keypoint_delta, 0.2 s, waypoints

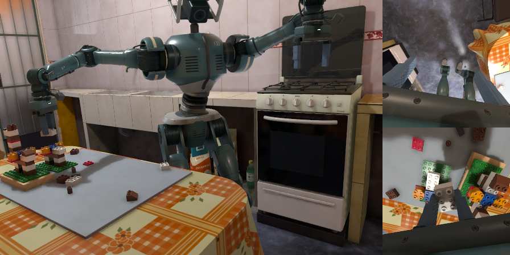R -577 232 1078, 0 100 0, -7 0 -100, 30. L 402 37 972, 0 100 0, -93 0 -37, 110. Base. Camera 411, -1 23 97, 100 6 0

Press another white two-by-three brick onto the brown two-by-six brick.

R474507532500501470498501531 L500500500
